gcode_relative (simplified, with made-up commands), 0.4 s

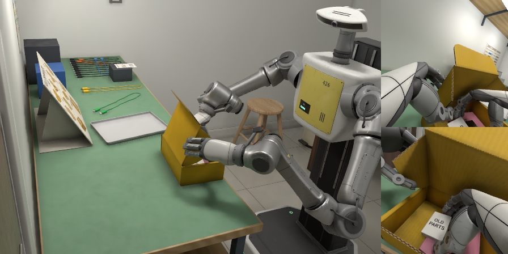R 623 -2 856, 0 28 -96, 100 5 2, 71, tips 12 8 134, 25 94 136, 6 96 135, -11 95 131. L 651 88 935, 8 -86 -50, -95 9 -31, 51, tips 14 -23 133, 26 -90 135, 7 -91 135, -11 -86 131. Base. Camera 1098 1002 1510, -37 -82 -44, -92 38 7

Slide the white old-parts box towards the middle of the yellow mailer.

T1 G91 G1 X-10.2 Y-0.5 Z6.3 A-8.1 B-0.5 C14.7 S68.8
T1 M100 (thumb) 0.1 -1.4 0.0
T1 M100 (index) 0.0 0.9 -0.5
T1 M100 (middle) 0.0 -1.4 0.0
T2 G91 G1 X0.0 Y0.0 Z0.0 A0.0 B0.0 C0.0 S36.7
T2 M100 (thumb) 0.0 -0.3 1.0
